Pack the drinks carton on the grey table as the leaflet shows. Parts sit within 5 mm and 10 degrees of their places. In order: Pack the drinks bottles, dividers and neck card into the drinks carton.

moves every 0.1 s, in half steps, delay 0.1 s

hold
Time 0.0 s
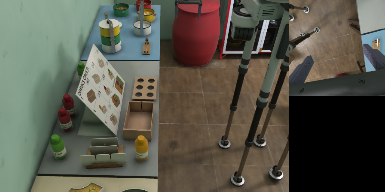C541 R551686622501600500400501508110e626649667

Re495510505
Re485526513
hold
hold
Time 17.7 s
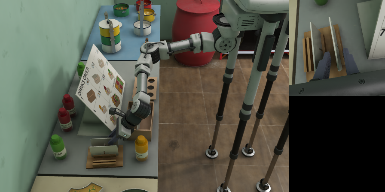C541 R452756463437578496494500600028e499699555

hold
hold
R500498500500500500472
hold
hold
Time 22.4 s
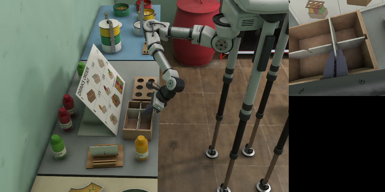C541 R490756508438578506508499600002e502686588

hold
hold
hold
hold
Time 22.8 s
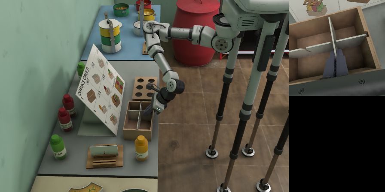C541 R491758508437578505508499600002e502687588

R500500500
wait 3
R500500500500500500516
hold
hold
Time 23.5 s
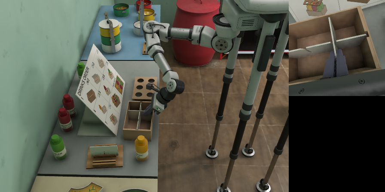C541 R491758508438578506508499600002e502687588

hold
hold
R502492500
R506482501
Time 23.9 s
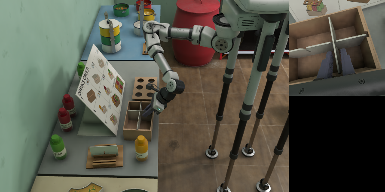C541 R491758508438578506508499600018e502687588

R507468497
R504456493500500500510
R496452481
R487454466500498498500
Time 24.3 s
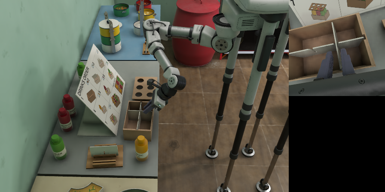C541 R492750507438578505508499600019e502684588

R474462447500496498500
R465472433498494498500
R456486419498494498500
R450496410499494496500
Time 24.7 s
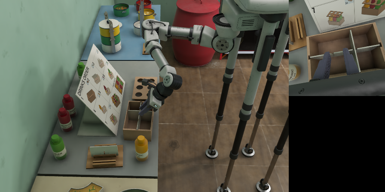C541 R486743495439579503505499600028e500681581

R447502405499492496500
R445502404500492498500
R447502405500492498500
R447502405498492498500
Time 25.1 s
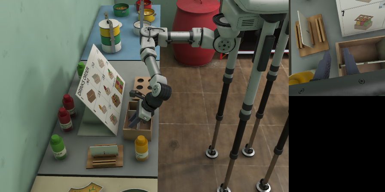C541 R474743474441581501500499600028e498683565

R452502416498494498500
R458502428498494498500
R467502444498494498500
R476502458
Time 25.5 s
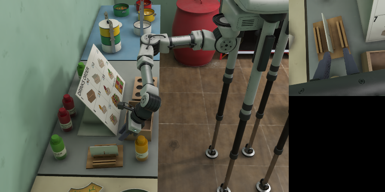C541 R465743457443582498495499600028e498684550

R487502477
hold
hold
hold
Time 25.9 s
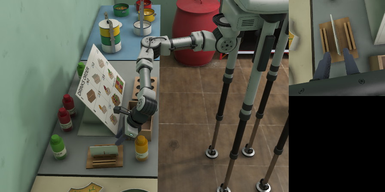C541 R462743453443582497494500600028e499685544

hold
R494506501
R486516499500498500500
R478528499
R474534498
